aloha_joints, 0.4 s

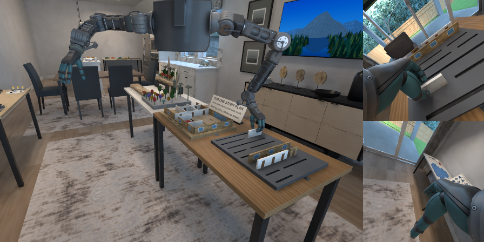R joints 78 110 -97 128 -116 39 -151, 391 -471 1207, 0 0 -100, 100 -1 0, 96, tips 15 -12 123, 21 106 124, 4 106 125, -13 107 122. L joints -36 77 -58 104 -47 -60 158, 85 497 885, 5 4 -100, -80 -59 -7, 23, tips 15 -28 124, 23 -67 125, 6 -65 126, -10 -40 66. Torso joints 618. Base. Camera 1232 196 1366, -92 -14 -37, -16 99 2
[-0.636, 1.351, -1.008, 1.822, -0.813, -1.040, 2.754, 0.24, 0.015, -0.028, 0.124, 0.023, -0.067, 0.125, 0.006, -0.065, 0.126, -0.010, -0.040, 0.066, 1.365, 1.923, -1.685, 2.230, -2.017, 0.688, -2.631, 1.00, 0.015, -0.012, 0.123, 0.021, 0.106, 0.124, 0.004, 0.106, 0.125, -0.013, 0.107, 0.122, 0.618, 0.000, 0.000, 0.000]

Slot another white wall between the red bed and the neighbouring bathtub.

[-0.634, 1.338, -1.008, 1.808, -0.821, -1.036, 2.757, 0.11, 0.015, -0.034, 0.124, 0.023, -0.061, 0.125, 0.006, -0.057, 0.126, -0.010, -0.040, 0.066, 1.365, 1.923, -1.685, 2.230, -2.017, 0.688, -2.632, 1.00, 0.015, -0.012, 0.123, 0.021, 0.106, 0.124, 0.004, 0.106, 0.125, -0.013, 0.107, 0.122, 0.618, 0.000, 0.000, 0.000]
